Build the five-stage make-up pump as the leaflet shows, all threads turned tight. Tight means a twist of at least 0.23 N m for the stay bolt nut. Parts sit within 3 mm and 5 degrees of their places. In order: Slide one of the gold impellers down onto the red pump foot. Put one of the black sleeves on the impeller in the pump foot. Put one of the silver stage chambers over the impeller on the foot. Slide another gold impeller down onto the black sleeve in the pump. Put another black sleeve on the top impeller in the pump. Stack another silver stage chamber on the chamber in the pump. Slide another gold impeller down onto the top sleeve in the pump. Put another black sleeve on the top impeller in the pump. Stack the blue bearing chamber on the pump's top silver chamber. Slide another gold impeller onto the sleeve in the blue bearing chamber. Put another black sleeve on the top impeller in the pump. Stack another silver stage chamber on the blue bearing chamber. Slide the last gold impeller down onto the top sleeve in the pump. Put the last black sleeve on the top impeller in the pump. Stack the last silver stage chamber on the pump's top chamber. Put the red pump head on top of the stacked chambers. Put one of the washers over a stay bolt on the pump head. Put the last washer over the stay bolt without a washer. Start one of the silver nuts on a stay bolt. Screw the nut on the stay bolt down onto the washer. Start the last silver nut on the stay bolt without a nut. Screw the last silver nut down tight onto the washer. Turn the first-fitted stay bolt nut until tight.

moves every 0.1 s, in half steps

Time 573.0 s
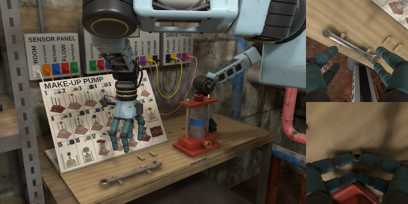C516 R552612513501600500600500494008t519488608i519512608m481506608r481493608e618522529 L483584437500600501540499591068t518543631i519458631m481458631r481542631e485491370

hold
Ri500497498m500497498
Ri500496498m500496498r500504498
Rt500503498i500495497m500496497
Ri500494497m500495497r500505497
hold
R502498499500498500500t500504498i500493496m500494496r500505496 L504500500500498500500t501502500i500497500m500497500r500503500
R504480498500492500500 L516506512498488496500
R508460499499482503500 L534512527496474491500
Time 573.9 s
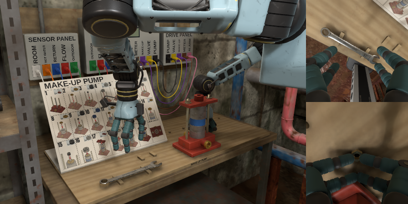C516 R552611513500600500600500496007t519489608i519512608m481505608r481494608e619522529 L484584438501600500537499593072t519544631i519456631m481456631r481544631e485491371

R517448499499458503500 L556522548493456479500t500501500
R527448497500432500500 L573530562491440469500
R536450497500408500500 L589536573494430461500
R540452496500394500500 L595540577498426455500
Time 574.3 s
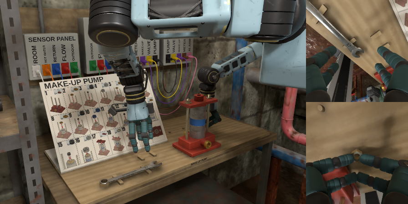C516 R556602513499600500594501534007t519489608i519512608m481505608r481494608e623517532 L496590449519598499504500600073t519545631i519455631m481455631r481545631e485496381

R540450498500386500500 L599542577506424454500
R536448497500382500500e530458513 L600542574510424454500
R532446499502382499500e527456512 L598540570514426457500
R527442497502382499500 L594536566516430462500
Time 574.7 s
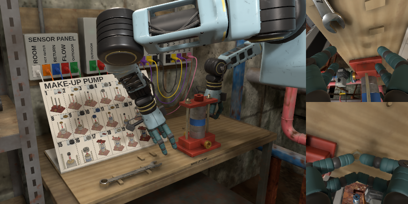C516 R562595512499600500559501581007t519489608i519512608m481505608r481494608e630510534 L511596460538591513467500594073t519545631i519455631m481455631r481545631e486506387

R523438497499382498500 L578528553516442471500e508538509
R515434495499380498500 L559520540512458482500
R510430493499380498500 L534512522507476490500
R502428490500380500500 L517504510505488496500
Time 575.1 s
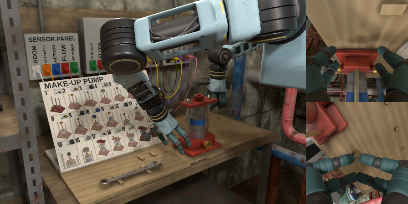C516 R565583512499600500486500599007t519489608i519512608m481505608r481494608e634504535 L522600469544584531442500581073t519545631i519455631m481455631r481545631e488510389

R498426486502382499500
R492424482502382499500e491464504
R485424476502382499500
R481422471500380500500
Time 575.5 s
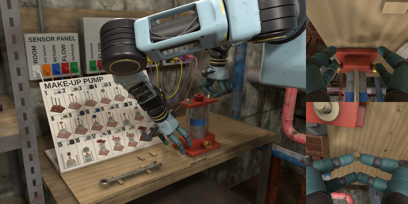C516 R563570509499600500426499568007t519488608i519512608m481505608r481494608e634499536 L523600469544584532441500581073t519545631i519455631m481455631r481545631e488511389

R473424464499380498500
R465426454500382500500
R460434448502386499500
R456442445502394499500
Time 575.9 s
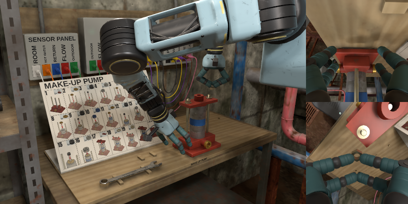C516 R558559503499600500401499515007t519488608i519512608m481505608r481494608e627494536 L523600469544584532441500581073t519545631i519455631m481455631r481545631e488511389

R461460451502414499500e441480495
R470478461500436500500e451486493
R483492477500464500500
R494498487498482501500
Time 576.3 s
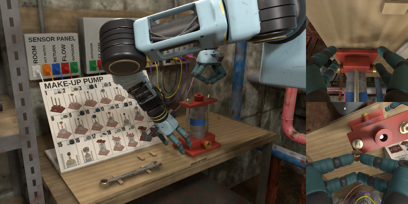C516 R552554496500600500404500471007t519488608i519512608m481505608r481494608e618491535 L523600469544584532441500581073t519545631i519455631m481455631r481545631e488511389

hold
hold
hold
R501514497 L508506503
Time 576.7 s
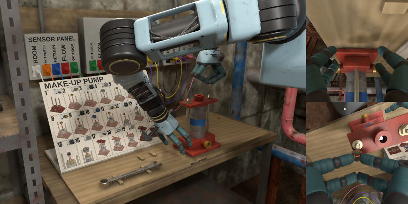C516 R552554496499600499405499470007t519488608i519512608m481505608r481494608e618492535 L523600469544584532441500581073t519545631i519455631m481455631r481545631e488510389

R500528496 L514510507
R500534496502500499500 L520514511
R501528497 L521514513
R502522499 L522514515
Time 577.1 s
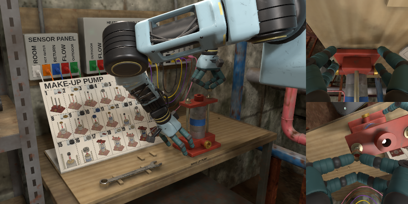C516 R552559495500600500405500470007t519488608i519512608m481505608r481494608e617493535 L526602471544584532441500581073t519545631i519455631m481455631r481545631e488512391

R502518499 L521512513
R502516499 L517508508
R502516499
R501516497
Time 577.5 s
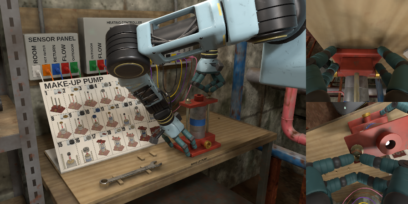C516 R552562495500600500405500470007t519488609i519512608m481505608r481494608e616495535 L528604472544584532441500581073t519545631i519455631m481455631r481545631e489513394

R501516497
hold
hold
hold
Lm500516500r500483500
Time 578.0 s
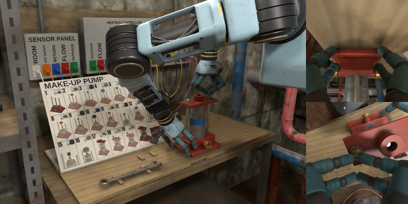C516 R552564495500600500405500470007t519489608i519512608m481505608r481494608e616496535 L528604472544584532441500581073t519545631i519455631m481455631r481545631e489513394

Lm500518501r500482501
Lm500517500r500483500
Lm500517499r500482499
Lm500519498r500480498
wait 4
R511504500500550500500t500506497i500491495m500493495r500507495
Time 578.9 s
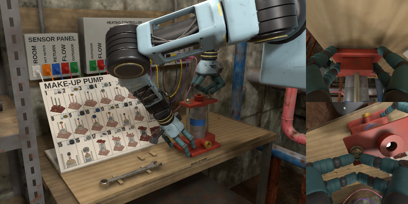C516 R552564495500600500405500470007t519489608i519512608m481505608r481494608e616496535 L528604472544584532441500581073t519545631i519455631m481462632r481537632e489513394

R520504500500600500500t500506496i500491494m500492494
R525504498500640500500r500508494
R527504492500652500500e516506502
R525502487500654500500e514504503
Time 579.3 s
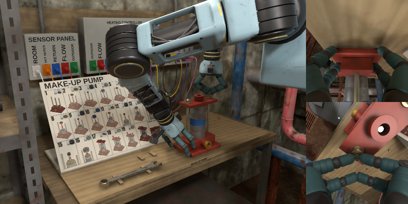C516 R555564495500600500406500533007t519489608i519512608m481505608r481494608e619497535 L528604472544584532441500581073t519545631i519455631m481462632r481537632e489513394

R523502483499654498500e504506498
R517502479499656498500e503508501
R514502477499656498500e495512498
R508502474500656500500e490510498
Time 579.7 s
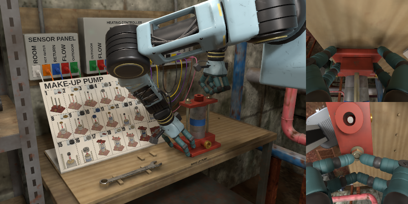C516 R558564493500600500456500590007t519489608i519512608m481505608r481494608e620498535 L528604472544584532441500581073t519545631i519455631m481462632r481537632e489513394

R501502473499656498500
R497502473499656498500
R491502475499656498500
R487502480500656500500
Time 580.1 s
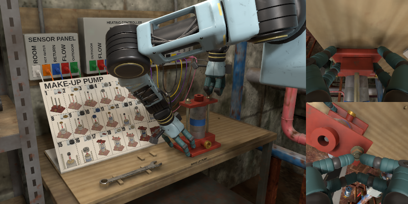C516 R558564488500600500552500585007t519489608i519512608m481505608r481494608e617500535 L528604472544584532441500581073t519545631i519455631m481463632r481537632e489513394

R484502483500648500500
R487502490500606500500
R493502494500558500500
R499502498500522500500
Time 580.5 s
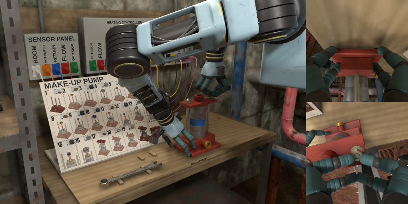C516 R555564486500600500594500535007t519489608i519512608m481505608r481494608e614502534 L528604472544584532441500581073t519545631i519455631m481463632r481537632e489513394

hold
hold
hold
R502500499
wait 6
Rm500493494r500507494
Rt500504497i500493496m500496496r500504496
Rt500501499i500498499m500500499r500500499
R504500500500486500500t500499500i500501500m500504500r500496500
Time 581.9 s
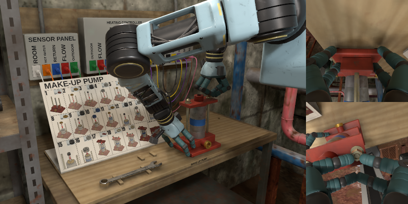C516 R555564486500600500595500532007t519489608i519512608m481506608r481494607e614502534 L528604472544584532441500581073t519545631i519455631m481463632r481537632e489513394

R511500504500444500500t500496500i500504500m500506500r500494500
R517500508500396500500
R519500514500362500500t500498500i500502500m500507500r500494500
R517500519500350500500m500505501r500495501
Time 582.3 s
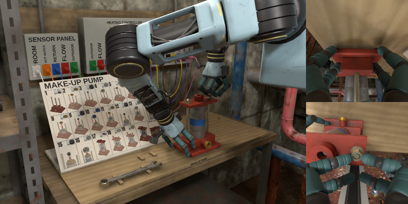C516 R556564487500600500577500563013t519485608i519515608m481511608r481489608e616501534 L528604472544584532441500581073t519545631i519455631m481462632r481537632e489513394

R511498521500346500500t500501501i500499501m500504501
R508498523500344500500t500500501i500500501r500498501
R501500523500344500500e512486503
R497500523500344500500e508482503
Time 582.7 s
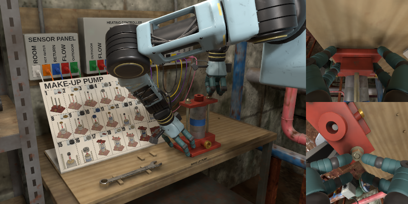C516 R558564491500600500500500600013t519486609i519515609m481515609r481485608e620500535 L528604472544584532441500581073t519545631i519455631m481462632r481537632e489513394

R490500522500344500500m500499500r500501500
R486498519500344500500
R482500514500344500500
R480498509500344500500r500500501
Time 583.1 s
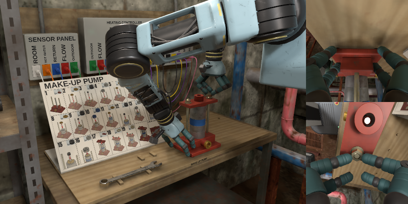C516 R556564495500600500415500553013t519485609i519515609m481514609r481486608e620498535 L528604472544584532441500581073t519545631i519455631m481462632r481537632e489513394

R477500503500344500500
R478498499501356502500e473490494
R484500498501398502500
hold
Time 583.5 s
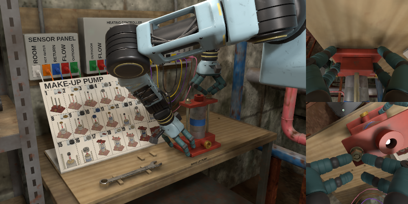C516 R552564495500600500403500475013t519485609i519515609m481514609r481485609e616496535 L528604472544584532441500581073t519545631i519455631m481462632r481537632e489513394

hold
hold
hold
Rt500501500i500499500r500501500
Rt500505500i500495500m500495501r500505500
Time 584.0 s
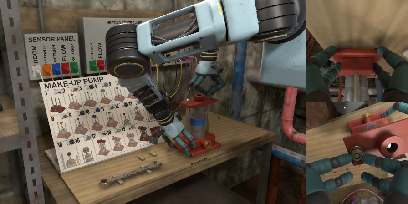C516 R552564495500600500406500467012t519486609i519514609m481514609r481486609e616496535 L528604472544584532441500581073t519545631i519455631m481462632r481537632e489513394

R504500498500502500500
Rt500501500i500497500m500495500r500505500
R504502498500504500500t500499500i500501500m500495500r500505500
Rm500495500r500505500
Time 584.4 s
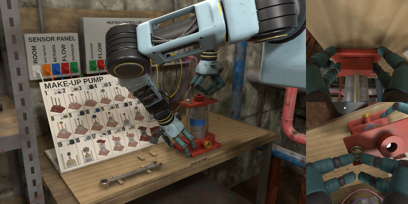C516 R552564495500600500405500468008t519488609i519512609m481508609r481491609e616496535 L528604472544584532441500581073t519545631i519455631m481462632r481537632e489513394

R504502498500512500500m500495500r500505500
R511502500500552500500t500503498i500496498m500498497r500502497
R518502501500598500500i500495498m500498497r500502497
R523500499502634499500r500502497
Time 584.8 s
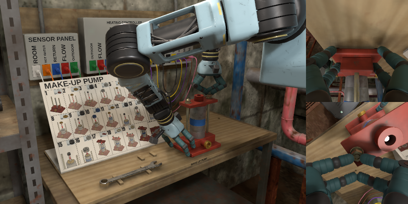C516 R554564495500600500400500501008t519488608i519512608m481506608r481493608e618497535 L528604472544584532441500581073t519545631i519455631m481462632r481537632e489513394

R526500495502650499500t500504499i500494498m500497498r500503498
R526502489500656500500t500504498i500494497m500497497r500503497e517506504
R523502483500656500500i500493496m500496497r500504497e512506503
R519502479500656500500e502510499
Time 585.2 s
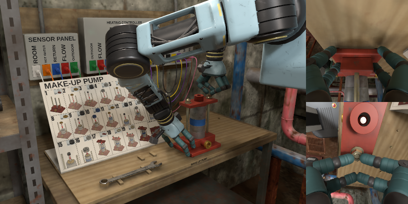C516 R557564494500600500437500578007t519488609i519512609m481506607r481494608e620498535 L528604472544584532441500581073t519545631i519455631m481462632r481537632e489513394

R516502476499656498500t500505497i500492495m500495497r500505497e495510498
R510502474499656498500
R503502472500654500500t500506497i500491494m500494496r500506496
R497502473500654500500
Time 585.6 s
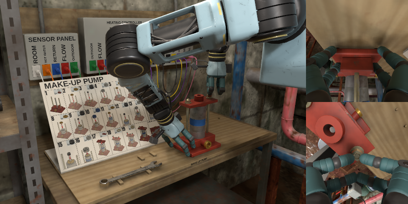C516 R558564490500600500521500598007t519489609i519512609m481506607r481494608e619499535 L528604472544584532441500581073t519545631i519455631m481462632r481537632e489513394

R491502475500654500500t500506496i500490493m500493495r500507495
R486502478500656500500e476516495
R484502483500648500500e476510495
R488502488500606500500
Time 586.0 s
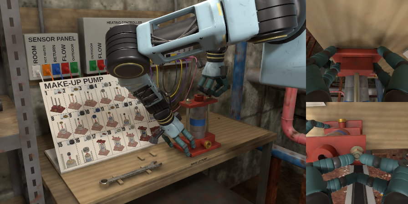C516 R556564486500600500588500547007t519489609i519512609m481505607r481494607e615502534 L528604472544584532441500581073t519545631i519455631m481462632r481537632e489513394

R495502493498558501500
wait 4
R502500499500500500500
hold
hold
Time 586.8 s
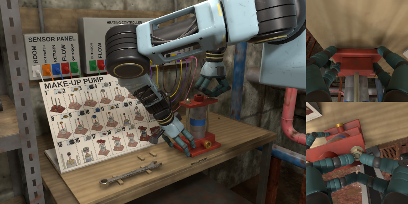C516 R555564486500600500595500532007t519489609i519512609m481505607r481494607e614502534 L528604472544584532441500581073t519545631i519455631m481462632r481537632e489513394

hold
R504500498500498500500t500504498i500493496m500496497r500504497
R504500498500490500500t500501500i500499500m500499500r500501500
R512500501499448498500t500498500i500502500m500502500r500498500
R516500506499400498500t500496500i500504500m500505500r500495500
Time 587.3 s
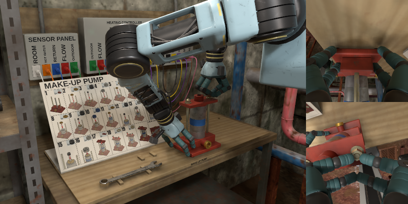C516 R555564486500600500593500535007t519489609i519512609m481506608r481494608e615502534 L528604472544584532441500581073t519545631i519455631m481462632r481537632e489513394

R519500514500364500500i500504500
R517500519500350500500i500502500
R511500521501346502500t500501500m500504500r500496500
R508500523500344500500t500501500m500504501r500496501e518482505
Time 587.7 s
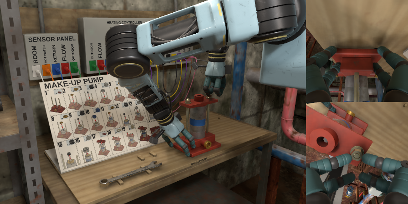C516 R558564488500600500545500589014t519485609i519515609m481510608r481489608e618501535 L528604472544584532441500581073t519545631i519455631m481462632r481537632e489513394

R501498523500344500500
R497498523500344500500
R492498521500344500500
R486500519500344500500
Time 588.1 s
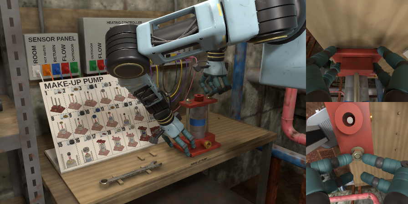C516 R558564493500600500448500586013t519486609i519515609m481514609r481486609e620498535 L528604472544584532441500581073t519545631i519455631m481462632r481537632e489513394

R482500514500344500500
R478500510500342500500e481490497
R477498503500342500500e480486498
R478498501500352500500
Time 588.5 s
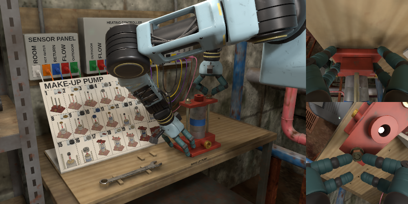C516 R554564495501600500401501512013t519486609i519515609m481514609r481486609e618497535 L528604472544584532441500581073t519545631i519455631m481462632r481537632e489513394

R486500497500394500500
R492500497501442502500
hold
hold
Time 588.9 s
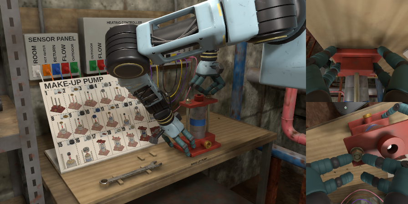C516 R552564495500600500406500466013t519486609i519515609m481514609r481486609e616496535 L528604472544584532441500581073t519545631i519455631m481462632r481537632e489513394

R502498499500500500500
hold
hold
R502500499t500505500i500495500m500496500r500505500
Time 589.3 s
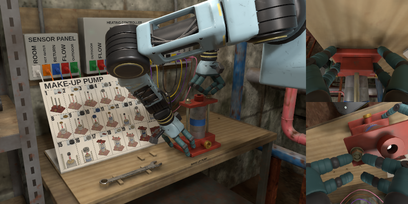C516 R552564495500600500406500466013t519486609i519515609m481514609r481486609e616496535 L528604472544584532441500581073t519545631i519455631m481462632r481537632e489513394

R502500499500502500500
R502502499t500505500i500495500m500495500
R502502499500504500500t500499500i500501500m500495500r500505500
Rm500496501r500505501
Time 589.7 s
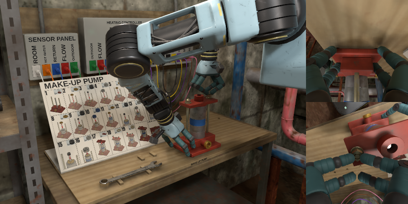C516 R552564495500600500406500467007t519489609i519512609m481508609r481492609e616496535 L528604472544584532441500581073t519545631i519455631m481462632r481537632e489513394

R504504498500512500500m500495501
R509502500500552500500t500502499i500498499m500499499r500501499
R517502499500600500500t500503499i500495498m500498497r500502497
R523502497500636500500
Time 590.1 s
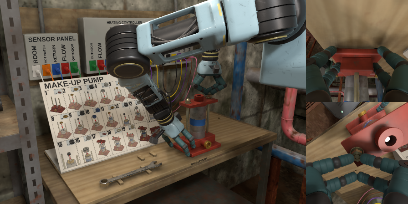C516 R554564495500600500400500500008t519488609i519512609m481507608r481493609e617497535 L528604472544584532441500581073t519545631i519455631m481462632r481537632e489513394

R525502493500652500500t500504499i500495498m500497497r500503497
R523502488500656500500t500504498i500494497r500503497e511508500
R520502485502656499500t500505497m500496497e507508501
R515502480502656499500i500493496r500504497e497506499
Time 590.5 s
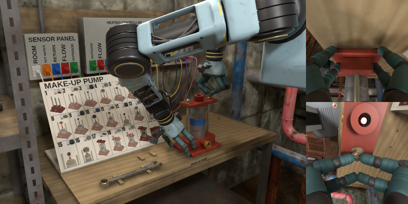C516 R557564494500600500436500577007t519489609i519512609m481506607r481494607e620498535 L528604472544584532441500581073t519545631i519455631m481462632r481537632e489513394

R512502477499656498500e495512498
R507502475499658498500t500506497i500492495m500495497r500505497e488510497
R502502475500658500500
R496502476500658500500t500507496i500491494m500494496r500506496
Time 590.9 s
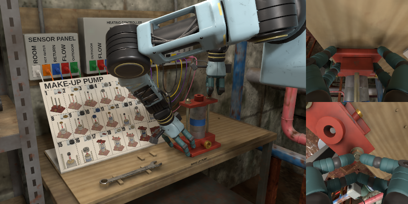C516 R558564490500600500521500598007t519489609i519512609m481506607r481494607e619500535 L528604472544584532441500581073t519545631i519455631m481463632r481537633e489513394

R490502478500658500500
R488502481500656500500
R485502485500648500500e475512493
R488502492500606500500
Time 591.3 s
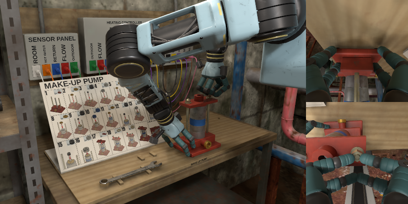C516 R555564487500600500588500548007t519489609i519512609m481506607r481494607e615502534 L528604472544584532441500581073t519545631i519455631m481463632r481537633e489513394

R494502496498560501500
hold
hold
hold
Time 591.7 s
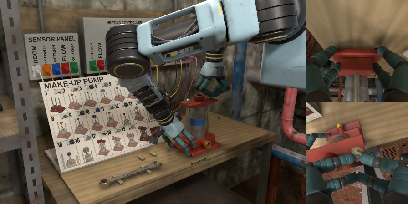C516 R555564486500600500595500532007t519489609i519512609m481506607r481494607e614502534 L528604472544584532441500581073t519545631i519455631m481463632r481537633e489513394

R502502499499500498500
hold
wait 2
R502502499500498500500t500503498i500495497m500497498r500503498
R504502500500490500500t500499500i500499500m500501500r500501500
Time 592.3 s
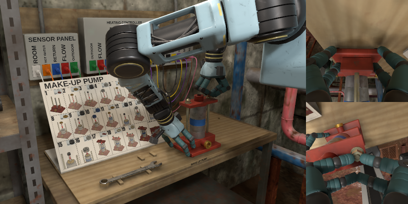C516 R555564486500600500595500532007t519489609i519512609m481506607r481494607e614502534 L528604472544584532441500581073t519545631i519455631m481463632r481537633e489513394

R511500504500448500500t500498500i500502500m500502500r500498500
R517500508500400500500t500496500i500504500m500504500r500496500
R519500514500364500500t500496500
R518500516500350500500
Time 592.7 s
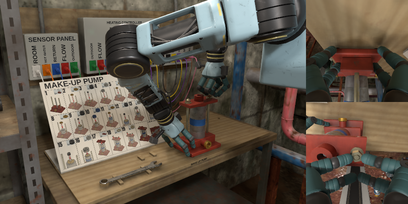C516 R557564488500600500572500570013t519486609i519515609m481509608r481491608e616502534 L528604472544584532441500581073t519545631i519455631m481462632r481537633e489513394

R513500520500346500500i500499500
R508500523500344500500t500501500i500499500m500503500r500496500e518480505
R503500523500344500500m500504501r500496501
R497498523500344500500r500496501
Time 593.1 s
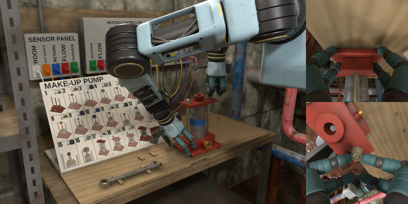C516 R558564491500600500491500600013t519485609i519515609m481512608r481488608e620499535 L528604472544584532441500581073t519545631i519455631m481463632r481537633e489513394

R492498521500344500500
R486498519500344500500
R482500514500344500500
R480500509500344500500
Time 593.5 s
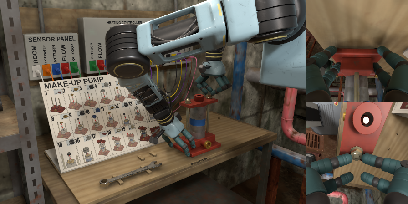C516 R556564495500600500417500555012t519486609i519515609m481514609r481486609e620498535 L528604472544584532441500581073t519545631i519455631m481463632r481537633e489513394

R477500503500344500500
R478498499500352500500e477488497
R486498497501394502500
R492498497501442502500
